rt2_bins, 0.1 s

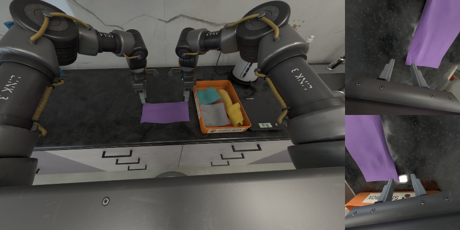R 573 -105 32, -21 0 -98, 98 0 -21, 44. L 573 134 31, -21 1 -98, -98 0 21, 43. Base. Head -3 56. Camera 122 -3 522, 56 -3 -83, -5 -100 0

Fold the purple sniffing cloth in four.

0 128 128 136 128 121 128 139 127 129 136 129 123 128 138 128 128 128 128 128
